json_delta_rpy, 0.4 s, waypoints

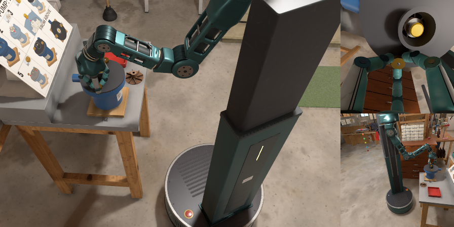R 267 423 181, 0 0 -100, -62 -79 0, 20, tips 0 -16 151, 17 10 152, -18 10 152. Base. Camera -533 507 1050, 54 -25 -81, -42 -91 0

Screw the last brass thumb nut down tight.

{"arm": {"position": {"x": -1.6, "y": -0.7, "z": 0.7}, "rotation": {"roll": -0.1, "pitch": 0.1, "yaw": -38.5}, "grip": 0.21, "thumb": {"thumb_x": 0.0, "thumb_y": 33.0, "thumb_z": -23.0}, "index": {"index_x": -41.0, "index_y": -24.0, "index_z": -38.0}, "middle": {"middle_x": 41.0, "middle_y": -24.0, "middle_z": -37.0}}, "base": {"forward": -0.1, "left": 0.0, "turn_left": 0.0}}
